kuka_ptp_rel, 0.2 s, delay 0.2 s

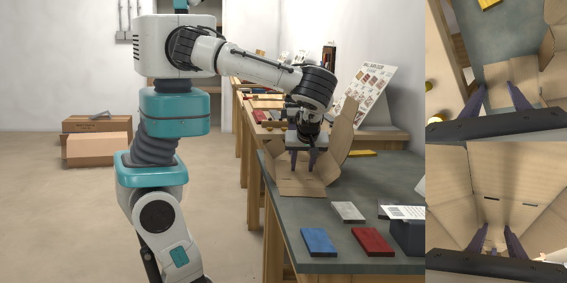R joints 72 42 -103 103 -107 31 -5, 465 -34 799, 22 58 -78, -94 35 0, 46. L joints 80 33 -101 72 -90 71 -162, 541 210 794, -1 -5 -100, -37 -93 5, 61. Torso joints 368. Base. Camera -199 -1328 1225, 26 94 -23, 96 -26 0

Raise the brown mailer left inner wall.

R: PTP_REL {A1 -0.01, A2 0.08, A3 0.00, A4 0.07, A5 -0.03, A6 -0.03, A7 0.00}
R: GRIP(46.4)
L: PTP_REL {A1 0.22, A2 -0.05, A3 0.04, A4 0.35, A5 -0.02, A6 0.21, A7 0.39}
L: GRIP(60.4)
